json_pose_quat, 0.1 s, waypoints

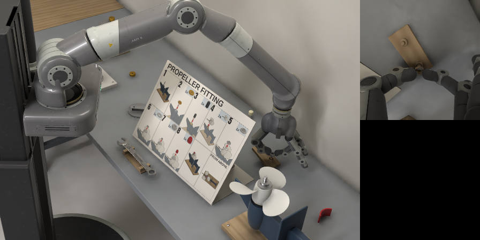R 740 37 45, 0 0 -100, 98 -20 0, 10, tips 0 -18 158, 30 108 170, 0 14 160, -30 107 171. Base. Camera 318 -1370 1308, 6 78 -62, 100 -3 5
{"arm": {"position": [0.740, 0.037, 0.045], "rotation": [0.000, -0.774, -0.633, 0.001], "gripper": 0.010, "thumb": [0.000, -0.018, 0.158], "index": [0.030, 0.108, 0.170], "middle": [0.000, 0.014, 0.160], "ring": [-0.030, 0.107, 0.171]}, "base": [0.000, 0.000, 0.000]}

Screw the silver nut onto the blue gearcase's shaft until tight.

{"arm": {"position": [0.740, 0.027, 0.068], "rotation": [-0.002, -0.775, -0.632, 0.002], "gripper": 0.000, "thumb": [0.000, -0.013, 0.155], "index": [0.030, 0.101, 0.174], "middle": [0.000, 0.006, 0.156], "ring": [-0.030, 0.104, 0.173]}}
